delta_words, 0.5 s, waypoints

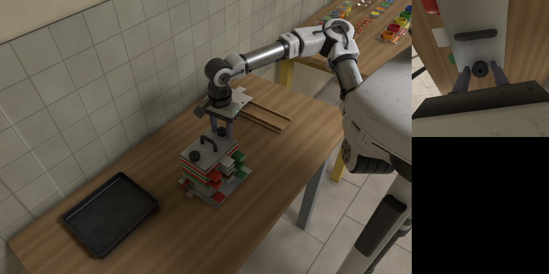R 2 695 727, 0 100 0, -82 0 57, 46. Base. Camera 856, -5 70 71, 100 7 0

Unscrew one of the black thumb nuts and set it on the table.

R right 0 tipaway 0 close 24 B500500500
